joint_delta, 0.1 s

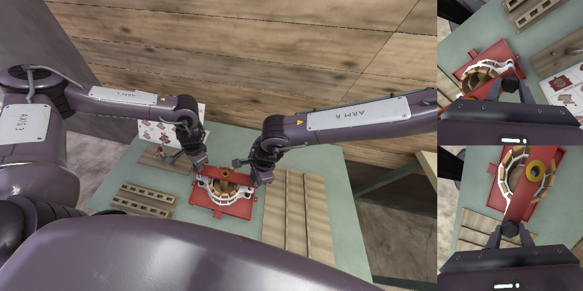R joints 109 14 -128 110 -53 6 -116, 400 -53 227, 0 0 -100, 89 46 0, 36. L joints 93 47 -111 116 -72 -7 121, 398 184 227, 0 0 -100, 60 80 0, 36. Torso joints 862. Base. Camera 126 20 798, 56 15 -82, 26 -97 0

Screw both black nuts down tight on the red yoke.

R467524537493462483737490 L521492474502517508247464 B500500500
